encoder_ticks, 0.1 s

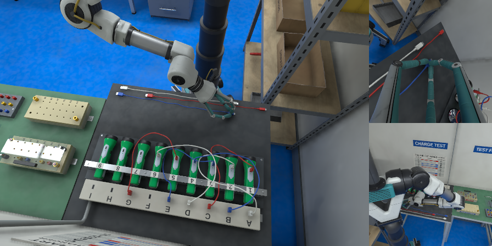R joints -13 50 -44 121 23 -29 60, 368 -93 821, 42 58 -69, 90 -23 36, 3, tips 0 -12 198, 1 0 197, -9 7 199. Torso joints 519. Base. Camera 668 -429 1594, -39 16 -91, 40 92 0
1900,2617,1544,3425,2307,1719,2734,3,0,-12,198,1,0,197,-9,7,199,519,0,0,2048

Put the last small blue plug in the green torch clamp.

1790,2544,1653,3456,2182,1671,2825,0,0,-8,198,-1,0,197,-4,2,197,519,0,0,2048
